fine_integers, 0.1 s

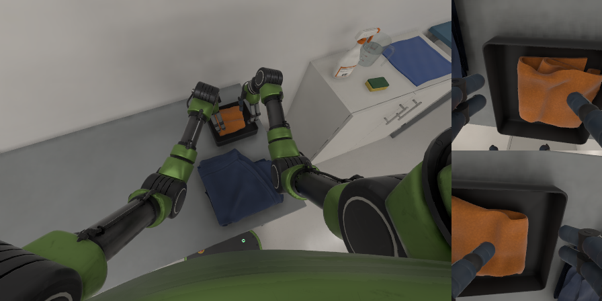R 634 -205 106, -17 12 -98, -93 -35 12, 65, tips 0 -42 146, 12 40 147, -12 40 147. L 621 -74 113, -9 -21 -97, 99 11 -11, 85, tips 0 52 146, 12 -50 147, -12 -50 147. Base. Camera 96 -12 883, 43 -8 -90, -18 -98 0
63386,-20516,10562,-25538,17931,3329,6459,0,-4154,14551,1151,4011,14658,-1151,4019,14669,62093,-7382,11312,20245,22775,-3303,8484,0,5164,14553,1151,-5027,14681,-1152,-5034,14652,0,0,0

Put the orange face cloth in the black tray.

63231,-20528,11153,-25427,17815,3017,6606,0,-4219,14551,1152,4111,14658,-1151,4119,14670,61862,-7182,11915,20149,22852,-3116,8534,0,5103,14594,1152,-4985,14680,-1152,-5063,14637,4,-7,-3
